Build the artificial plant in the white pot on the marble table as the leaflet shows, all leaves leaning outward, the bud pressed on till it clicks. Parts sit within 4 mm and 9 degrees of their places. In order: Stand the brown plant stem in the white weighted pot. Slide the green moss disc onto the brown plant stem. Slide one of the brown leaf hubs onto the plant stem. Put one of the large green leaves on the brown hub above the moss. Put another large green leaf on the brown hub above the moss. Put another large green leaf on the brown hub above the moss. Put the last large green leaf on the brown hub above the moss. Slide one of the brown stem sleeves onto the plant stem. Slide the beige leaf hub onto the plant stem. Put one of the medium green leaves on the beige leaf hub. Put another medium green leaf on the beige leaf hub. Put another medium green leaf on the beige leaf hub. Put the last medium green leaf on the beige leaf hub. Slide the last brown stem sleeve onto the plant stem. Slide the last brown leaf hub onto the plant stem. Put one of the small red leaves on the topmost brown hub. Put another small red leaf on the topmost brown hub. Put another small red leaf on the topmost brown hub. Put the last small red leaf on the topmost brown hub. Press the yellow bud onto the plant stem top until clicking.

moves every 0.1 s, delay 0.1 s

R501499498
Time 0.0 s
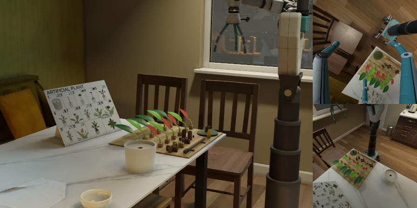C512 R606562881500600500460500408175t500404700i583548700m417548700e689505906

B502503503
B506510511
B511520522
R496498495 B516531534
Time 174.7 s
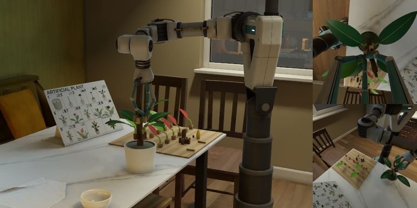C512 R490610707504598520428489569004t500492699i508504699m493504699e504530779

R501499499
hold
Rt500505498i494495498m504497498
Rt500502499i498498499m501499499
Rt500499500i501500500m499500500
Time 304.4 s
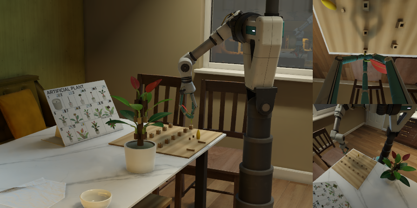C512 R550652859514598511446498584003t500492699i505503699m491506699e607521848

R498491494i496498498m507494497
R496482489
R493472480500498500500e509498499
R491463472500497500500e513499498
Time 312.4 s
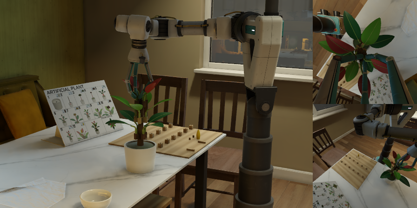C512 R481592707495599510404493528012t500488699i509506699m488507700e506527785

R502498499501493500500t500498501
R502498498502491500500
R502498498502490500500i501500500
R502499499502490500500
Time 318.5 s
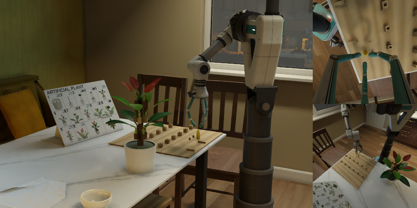C512 R557651813500600500470500595029t500479700i518511700m482510700e616520846

hold
hold
R500499498
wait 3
R499506499500499500500
R499514499
R498523499500498500500
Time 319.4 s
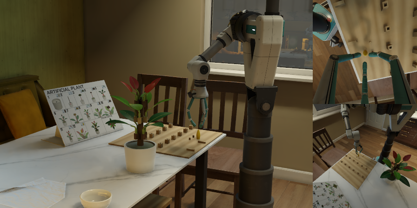C512 R556652813500600500470500595029t500479700i518511700m482510700e615521846

R498527499
R499525499
R500519499e476502501
R501511499
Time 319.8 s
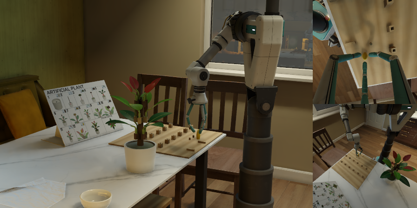C512 R556660813500600500468500595029t500479700i518511700m482510700e606523848

hold
hold
Rt500504500i497498500m503499500
Rt500506500i495497500m505498500
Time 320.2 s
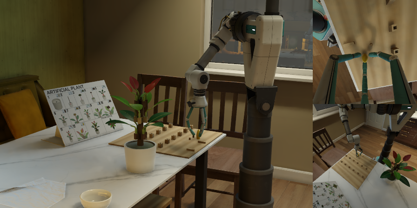C512 R556663813500600500468500595029t500479700i518511700m482510700e602523848

Rt500506500m505497500
Rt500506500i495497500m504497500
Rt500506500i495497500m504497500
Rt500501500i499499500m501499500
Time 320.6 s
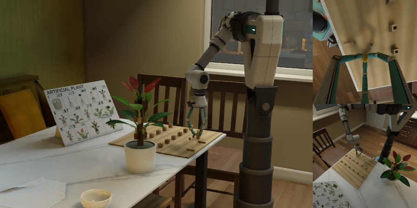C512 R556663813500600500468500595017t500486700i513508700m486508700e603523848

Rt500504498i494496497m506496497
Rt500509496i489493495m512493495
Rt500512495i485491494m515491494
R500496499
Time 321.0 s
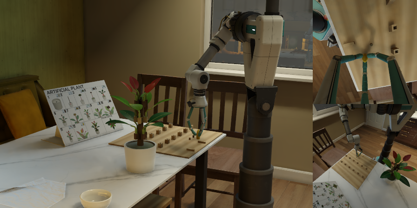C512 R556663813500600500468500595015t500487699i512507699m487508699e603523848

R500493499
R500487498
R501483498
R501480498
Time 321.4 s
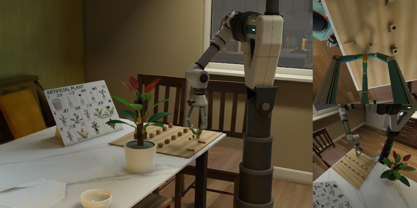C512 R556661813500600500468500595014t500488699i512507699m487508699e605522848

R501482499
R501487499
hold
R500497499
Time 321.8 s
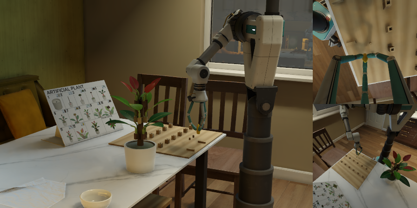C512 R556656813500600500468500595014t500488699i512507699m487508699e609520847

hold
hold
R496491496500499500500
R492483493
R483473487500498500500
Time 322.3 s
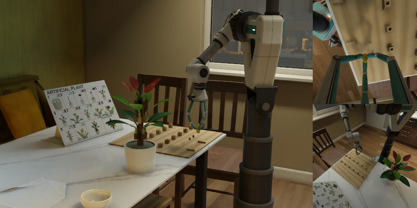C512 R555654812500600500468500595014t500488699i512507699m487508699e610520847

R475467481500497500500e499502501
R467461475500495500500
R462458471499494501500
R460456468499494501500
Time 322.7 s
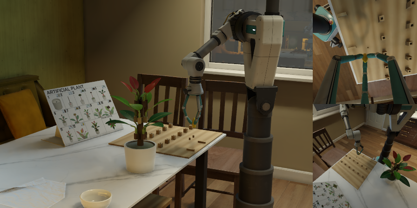C512 R548645807500600500465500594014t500488699i511507699m487508699e609520847

R459456466500493501500
R459456465500493500500
R459456464500493500500
R460457463500494500500
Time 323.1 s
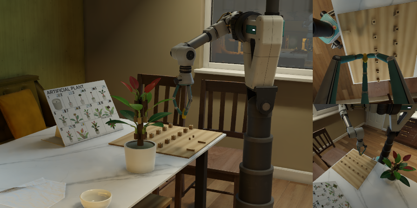C512 R534630796499600499457500591014t500488699i511507699m487508699e599522848

R462458462500494501500
R463458460500494501500
R464458459500493501500
R465458457500493500500t500509497i485492494m515491494
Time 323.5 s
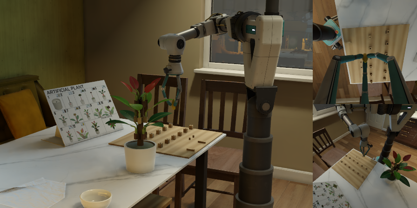C512 R519614782498600499450500587014t500488699i511507699m487508699e577525846

R467459455500493500500
R469459454500494501500e446494482
R471460453500494501500e447491479
R472460452500494501500e448489476
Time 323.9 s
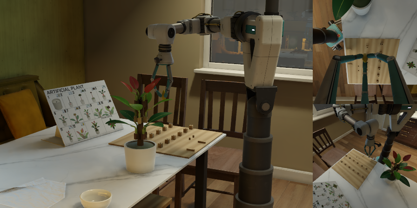C512 R508600767498600499443500582014t500488699i511507699m487508699e557523839

R474462450499493501500
R475463448499493501500
R477464447500493501500e453486467
R480465446500494501500e454483462
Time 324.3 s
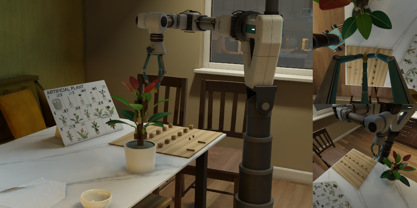C512 R499589753498600498438500578014t500488699i511507699m487508699e542521831

R481466444500494501500
R483468443500494501500
R485471442500493501500
R487476441500493501500
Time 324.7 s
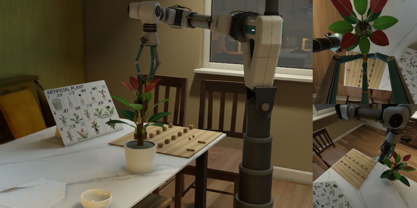C512 R491577732497600498432499573014t500488699i511507699m487508699e522514813

R489481442499493501500
R491492449499494501500
R494503459499495501500e482499469
R497518475e490505483
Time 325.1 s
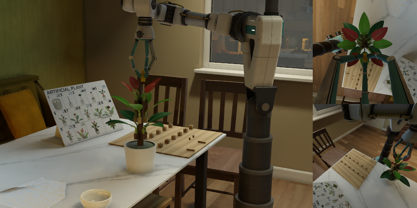C512 R487572713497600498426499567014t500488699i511507699m487508699e513511798

R499527489500498501500
R501530500
R502526505
R502518505
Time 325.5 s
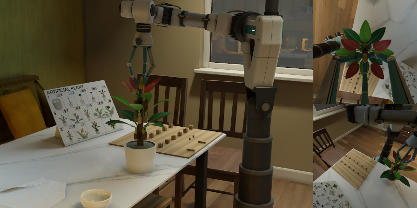C512 R486580709496600498424499566014t500488699i511507699m487508699e512515796

R502509503
hold
R501500499
hold
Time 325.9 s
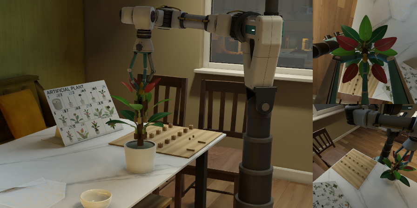C512 R486584710496600497424499565014t500488699i511507699m487508699e512516798

hold
hold
R502499499
R503499499
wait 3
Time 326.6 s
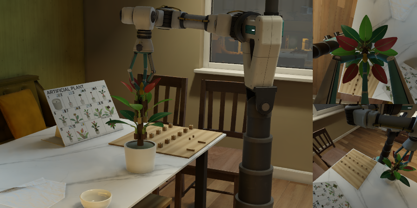C512 R487584710496600497424499565014t500488699i511507699m487508699e512516797

Rt500510497i484490493m517490493
R501501499500500499500t500511497i483489492m518490492
R500503498i482489492m519490492
R500505498501501499500t500512496i482490492
R500505498m518490493
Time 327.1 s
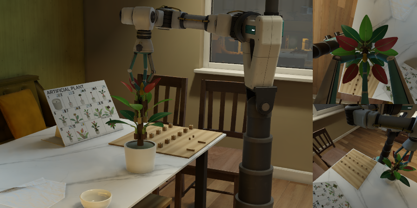C512 R486585710497600497424499566014t500487699i511506699m488507699e512517797

R501505498
R501505498
R501505498
R501505498
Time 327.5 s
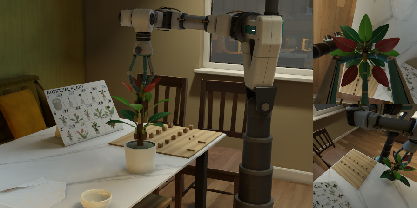C512 R486587710497600498425499566014t500487699i511506699m488507699e511517796

R501505497
R500504497
R500504497
R501503498
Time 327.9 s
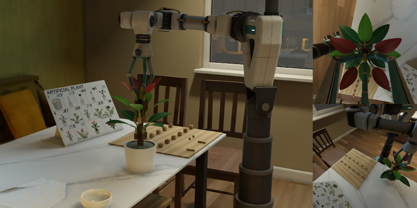C512 R486589709497600498425499566014t500487699i511506699m488507699e511518796

hold
R502502499
hold
hold
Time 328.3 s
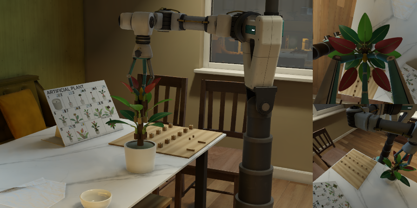C512 R486590709497600498425499566014t500487699i511506699m488507699e511519796

R501499499
R501498499
R501497499
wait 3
Rt500509497i486493495m513492495
Rt500503499i495498498m504497498
Rt500499500i501500500m499500500
Rt500499500i501501500m499501500
Rt500498500i501501500m499501500
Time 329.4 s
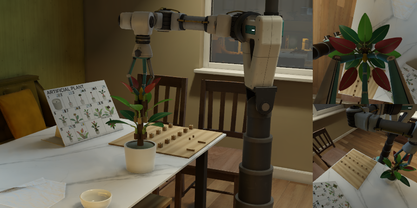C512 R486589709497600498425499566016t500486699i512507699m487508699e511518796

Rt500498500i502501500m499501500
Rm499501500
hold
Rm500499500
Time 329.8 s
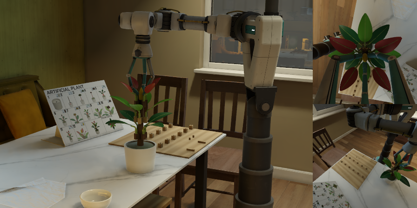C512 R486589709497600498425499566021t500484699i514508699m485509699e511518796

R501495500t500499500m500499500
R502491501
R502484501t500499500i501500500
R502480500t500499500m500501500
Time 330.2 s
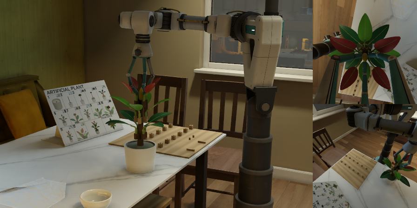C512 R486588710497600498425499566022t500483699i515509699m485508699e511517796

R501472498
R502466498t500497500i502502500m497502500
R508457498t500492500i507504500m493504500
R517452498t500487500i512507500m488506500e504476501
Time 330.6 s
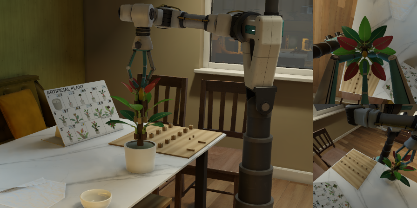C512 R486580710497600498425499566024t500482699i516509700m484509699e511514796

R530451497t500484500i515508500m486508500
R540455497t500483500i515509500m485509500
R544464496t500485500i513508500m486508500
R543472497
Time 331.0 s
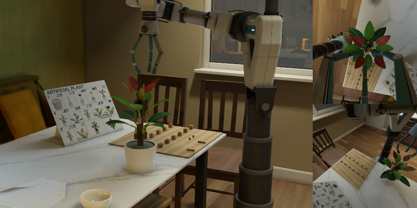C512 R496563709497600498425499566065t500460700i534519700m467519699e513505796

R536482497
R528488497
R518493498
hold
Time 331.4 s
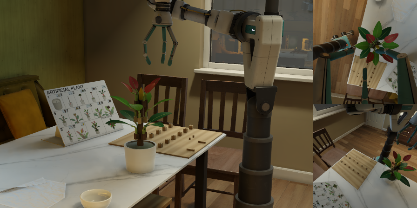C512 R506557708496600498425499566079t500454699i539523700m460523699e513502796

hold
hold
hold
hold
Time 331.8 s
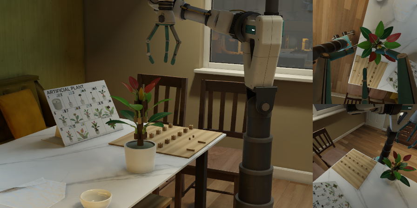C512 R508556708497600498425499566079t500454699i540523700m460523699e514502796

hold
hold
hold
hold
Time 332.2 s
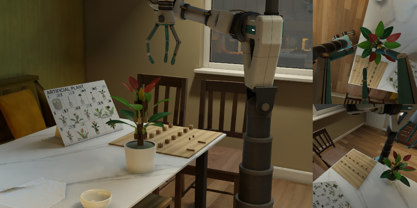C512 R508556708497600498425499566079t500454699i540523700m460523699e514502796

hold
hold
hold
hold
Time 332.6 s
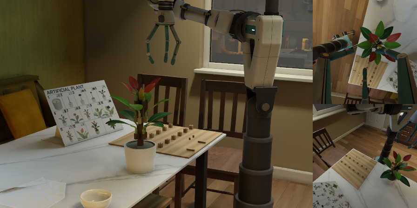C512 R508556708497600498425499566079t500454699i540523700m460523699e514502796

done
